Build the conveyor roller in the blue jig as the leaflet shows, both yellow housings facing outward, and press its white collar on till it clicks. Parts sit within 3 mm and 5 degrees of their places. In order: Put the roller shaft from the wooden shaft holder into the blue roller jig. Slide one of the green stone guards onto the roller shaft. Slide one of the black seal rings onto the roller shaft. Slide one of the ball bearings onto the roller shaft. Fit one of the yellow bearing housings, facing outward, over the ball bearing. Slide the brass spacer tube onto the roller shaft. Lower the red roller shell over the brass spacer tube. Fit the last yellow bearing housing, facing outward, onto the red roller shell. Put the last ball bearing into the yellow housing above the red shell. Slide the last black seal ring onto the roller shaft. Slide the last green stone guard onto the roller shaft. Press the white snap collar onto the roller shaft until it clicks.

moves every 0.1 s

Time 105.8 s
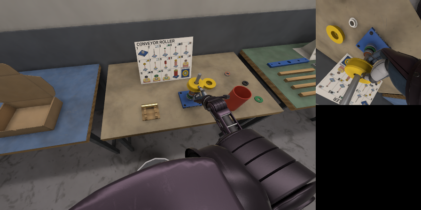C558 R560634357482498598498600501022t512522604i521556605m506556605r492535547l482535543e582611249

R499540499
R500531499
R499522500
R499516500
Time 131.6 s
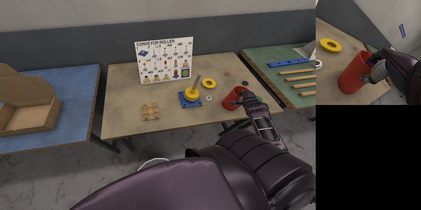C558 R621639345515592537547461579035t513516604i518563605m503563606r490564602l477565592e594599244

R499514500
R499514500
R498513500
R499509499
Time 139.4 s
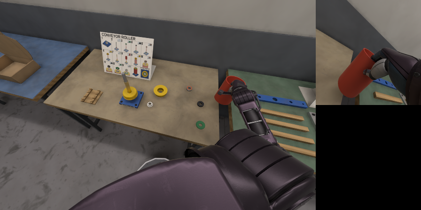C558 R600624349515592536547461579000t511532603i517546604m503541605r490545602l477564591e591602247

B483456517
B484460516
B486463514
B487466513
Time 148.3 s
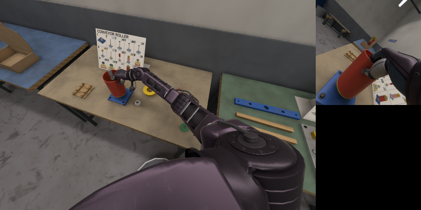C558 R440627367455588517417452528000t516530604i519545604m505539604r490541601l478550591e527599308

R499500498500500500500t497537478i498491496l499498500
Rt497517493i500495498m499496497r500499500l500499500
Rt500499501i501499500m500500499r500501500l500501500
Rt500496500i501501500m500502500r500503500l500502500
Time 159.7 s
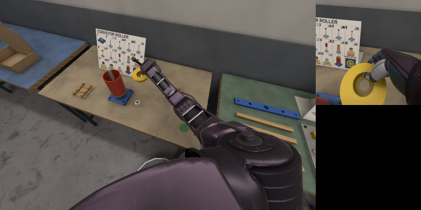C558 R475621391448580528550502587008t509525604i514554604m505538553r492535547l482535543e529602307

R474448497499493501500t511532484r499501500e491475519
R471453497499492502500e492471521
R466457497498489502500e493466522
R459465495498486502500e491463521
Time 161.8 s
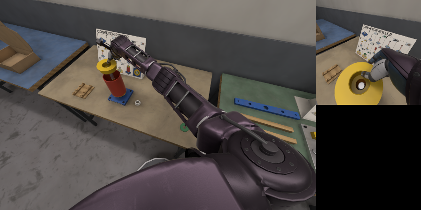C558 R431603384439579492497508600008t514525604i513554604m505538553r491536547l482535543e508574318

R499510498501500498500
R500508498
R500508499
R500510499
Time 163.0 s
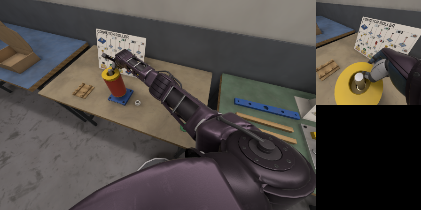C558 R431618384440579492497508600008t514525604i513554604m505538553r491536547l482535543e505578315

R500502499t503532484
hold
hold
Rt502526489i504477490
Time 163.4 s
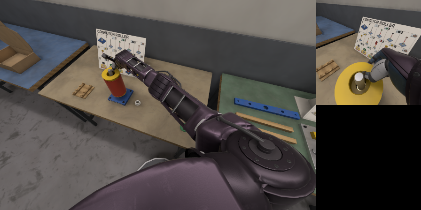C558 R431618385439579493497507600008t514525604i513554604m505538553r491536547l482535543e505578315

Rt500509498i501492498
Rt500499500i500501500
Rt500497500i499503500
Rt501496499i500506500
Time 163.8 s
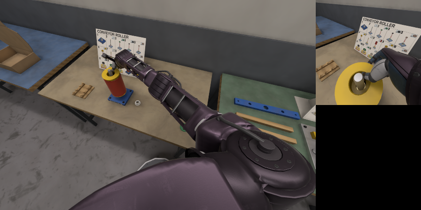C558 R431618385439579492497508600011t514523604i513555604m505538553r491536547l482535543e504578315

Rt500489500i500512501m500499504r500500501l500499503
Rt499488500i499515502m500500505r500498505
Rt499487500m500500505r500499504l501498505
Rt499491500i499501500m500500505l500499502
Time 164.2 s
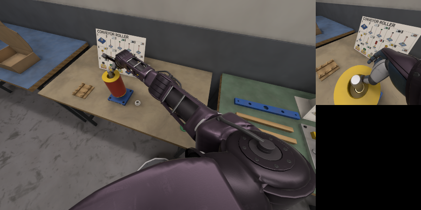C558 R431618384440579492497508600026t513514604i512569606m505537557r491535551l482534547e505578315

Ri500496500m500500505r501498503l501498503
R500498498r501499503
R500491498m500500502
R501482498t499496501l500500501
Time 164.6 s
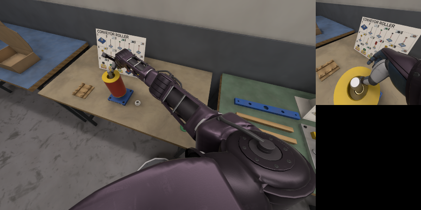C558 R432616384440579492498508600027t512512604i512565605m505537562r492533554l482532549e505578315

R508476499r500500501
R515475500t500498501
R518479501l500501501
R514485500t501501500r499500501e517498507
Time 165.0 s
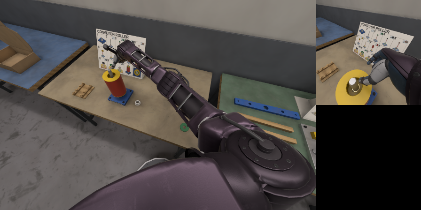C558 R437607385440579492498508600029t512509605i512565605m505537562r492533555l482532550e512579318

R508492500t501504500
hold
Rt500503500
hold
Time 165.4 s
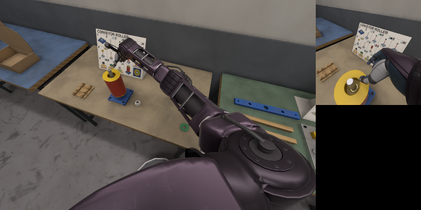C558 R439606385440579492498508600025t513513605i512565605m505537562r491533556l482533550e515578319

R501500498t500495500i500507500
R510505498500502500500t500489500i500512500
R522511498500505499500
R535517497500508498500
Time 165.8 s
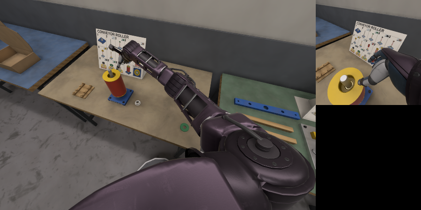C558 R445609385440580495503508600040t512504605i512575606m505537562r491533556l482533550e520581319

R543521497500511498500
R547523497500512498500
R547523497500511497500
R548524496500511497500
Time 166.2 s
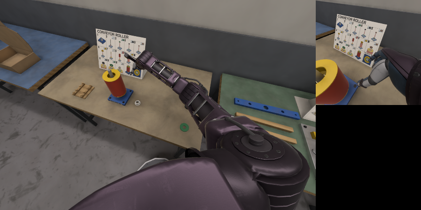C558 R465619385443582505519507598042t513502605i512576605m505537562r491533556l482533550e534591315

R548524496500512497500e535514489
R547523497500512497500
R547523497500512497500
R548524497500512497500
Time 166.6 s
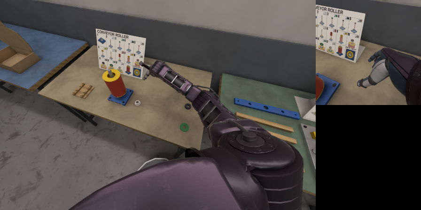C558 R486629384448584515537506593042t513502605i512576605m505537562r491533556l482533550e548596310

R548524497501512497500
R547524497501512497500
R547524496500512497500e525505486
R547523497500512497500e524502487
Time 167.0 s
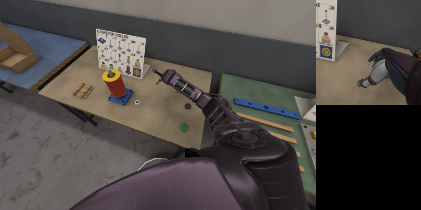C558 R506639383455586524553504585042t513502605i512576605m505537562r491533556l482533550e559600303

R548523497500512497500
R548523497500512497500
R547524497500512497500
R546523498500511497500
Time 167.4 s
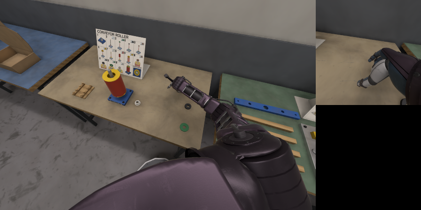C558 R527650383463588531566502575042t513502605i512576605m505537562r491533556l482533550e567601298

R543521498501511498500
R535517498501509498500
R524512498500506498500
R512506498
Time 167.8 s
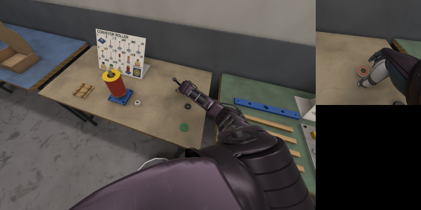C558 R540656382469588535574500567042t513502605i512576605m505537562r491533556l482533550e570603294

hold
R500500499500501500500
R499499500
hold
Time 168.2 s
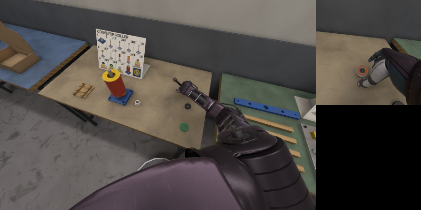C558 R541657382469588535575500566042t513502605i512576605m505537562r491533556l482533550e570603294

hold
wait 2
R501509506
R504518513
R504522513e484501510
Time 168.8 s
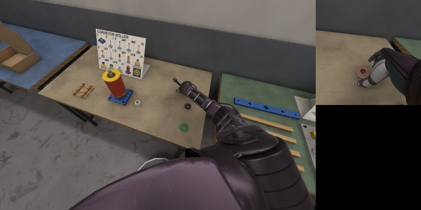C558 R542661385469588535575500566042t513502605i512576605m505537562r491533556l482533550e567603296

R502520509
R501518504
R500515500
R500508499
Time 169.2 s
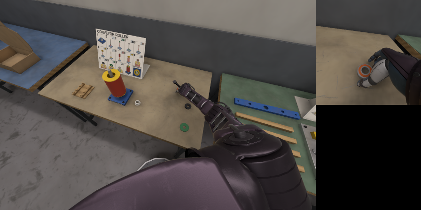C558 R542668388469588535575500566042t513502605i512576605m505537562r491533556l482533550e561604298

hold
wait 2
Rt500503500i500496500
hold
Ri500496500
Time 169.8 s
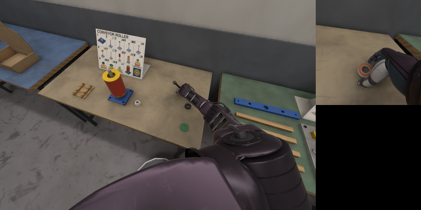C558 R542669388469588535575500566037t513504605i513572605m505537562r491533556l482533550e561605298

Rt500502500i500496500
Rt500502500i500496500
Rt500502500i500496500
R499500499t500502500i500495500
Rt500503500i500495500
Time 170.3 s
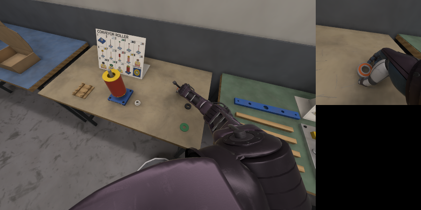C558 R542669388469588535575500566033t512507605i513567605m505537562r491533556l482533550e561605298

Ri500495500
Rt500503500i500500499
Rt500503500i500501500
Rt500499500i500498500
Rt501507499i501489499m500500499r500500499l501500499
Rt501516498i502481497m500500497r500500497l501500498
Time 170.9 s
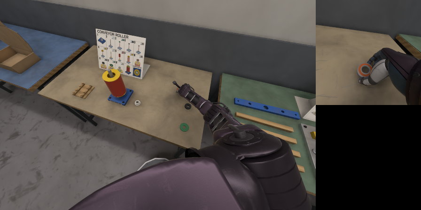C558 R542669388469588535575500566029t512509605i513564605m505537562r491533555l482533550e560605298

Rt502523496i503477494
Rm500500497l501500498
Rt502525495i503477493m500500497r500500498l501500498
Rr500500498
Rm500500497r500500498l500500498
Rr500500498l500500498
hold
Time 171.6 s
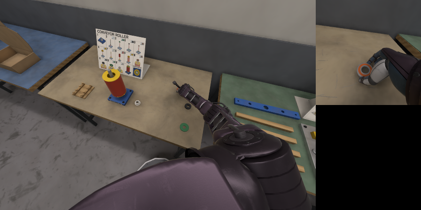C558 R542669388469588535575500566027t513510605i514562605m505537556r492533551l482533546e560605298

R499492499m500500498r500501498l500500498
R498481500501499500500
R490472499501497500500
R475467497500493500500t502524495m500501499r500501498l500501499
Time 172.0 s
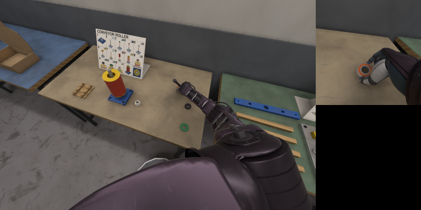C558 R541663388468588535574500568027t513510605i514562605m505537554r492534549l482533544e564603297

R463466497500490500500
R456467497500489500500e499492509
R453467497500488500500
R452467497500487500500
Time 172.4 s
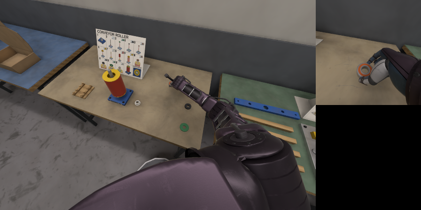C558 R524649387464588530562499578027t513510605i514562605m505538553r492535547l482534543e564601300

R452468497500487500500
R452468498500488500500
R452468497500488500500
R453468497500488500500e483490516
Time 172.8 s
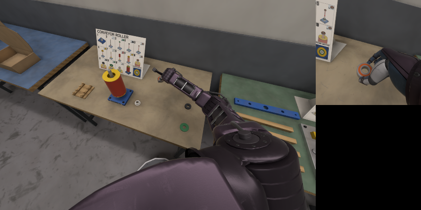C558 R504636386459588523548499588027t513510604i514562605m505538553r492535547l482534543e558599305

R452467497500487500500
R453467497500487500500
R453468497500488500500
R452468497500488500500
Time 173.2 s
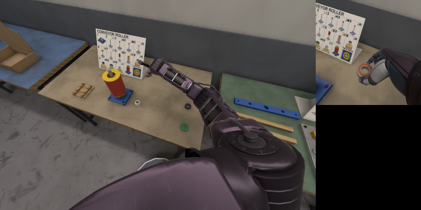C558 R486624385456589516533499594027t513510604i514562605m505538553r492535547l482534543e548594312

R453468496500488500500
R453467496500487500500
R453467497500487501500e469478513
R453468497500488501500e468476512
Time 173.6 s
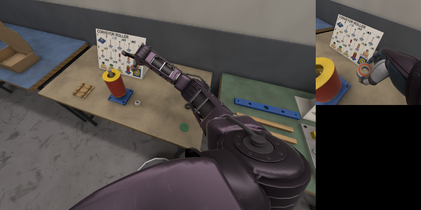C558 R464610384454589506513500599027t513510604i514562605m505538553r492535547l482534543e535586318

R451471494500487500500
R449476490500486500500
R449482487501485500500
R451489484501485500500
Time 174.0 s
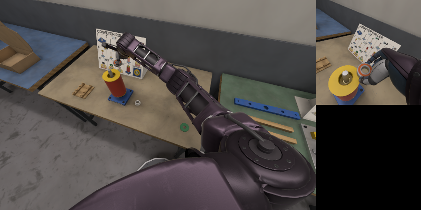C558 R443600380454589497492500600027t513510604i514562605m505538553r492535547l482534543e519578320

R461499486500488500500
R476511490500492500500
R490514495t503524495r500501499l500501499
R498508498
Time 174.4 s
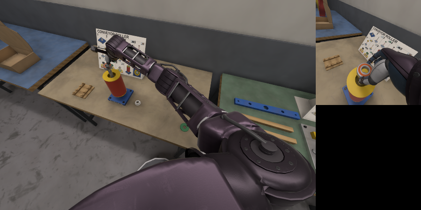C558 R431603376455589491479500598027t513510605i514562605m505538553r492535547l482534543e511576318

hold
hold
hold
hold
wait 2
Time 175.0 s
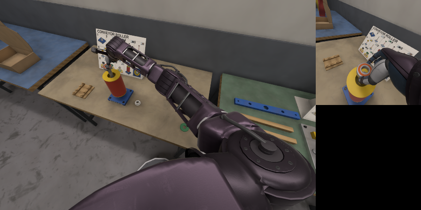C558 R431603376455589491480500598027t514510605i514562605m505538553r492536547l481535542e511576318

R500504499501500500500
R500509499
R500510499
R500508499
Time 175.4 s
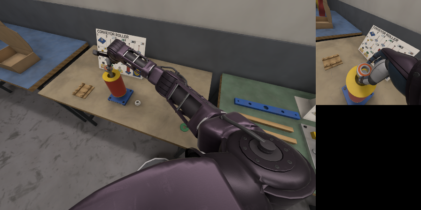C558 R431606376455589492480499598027t514510605i514562605m505538553r492536547l481535542e511578317

R500507498
R499507498
R499509499
R499511499
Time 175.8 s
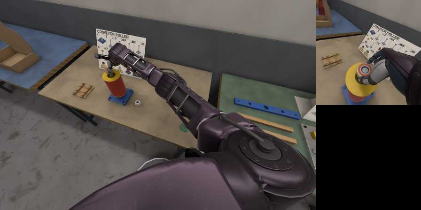C558 R431610376455589492480499598027t514510605i513562605m505538553r492536547l481535542e510579317

R499511499
R500511498
R500512498
R499511499
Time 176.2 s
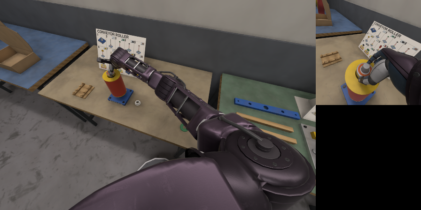C558 R431615376455589491480499598027t514510605i513562605m505538553r492536547l481535542e510581316

R499506499
hold
hold
Rt500512499i501488498
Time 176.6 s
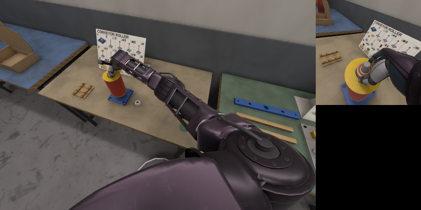C558 R431617376455589491480499598027t514510604i513562605m505538553r492536547l481535542e510582315

Rt499500500i500499500
Rt500498500i500502500
Rt500496500i500504500
Rt500496500i500507500m500499502r500500501l500500501
